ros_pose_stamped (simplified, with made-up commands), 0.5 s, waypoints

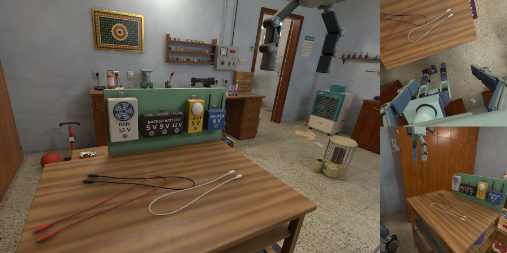R 372 -220 452, 0 0 -100, 0 -100 0, 138. Base. Camera 70 130 470, 87 -37 -33, -37 -93 6
pose: {position: {x: 0.3723, y: -0.2196, z: 0.4519}, orientation: {x: 1.000, y: 0.000, z: 0.000, w: 0.001}}
gripper: {position: 0.1380}
base: {forward: 0.0000, left: 0.0000, turn_left: 0.000}

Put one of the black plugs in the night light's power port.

pose: {position: {x: 0.3723, y: -0.2200, z: 0.4517}, orientation: {x: 1.000, y: 0.000, z: 0.000, w: 0.000}}
base: {forward: 0.0556, left: -0.0821, turn_left: 0.031}
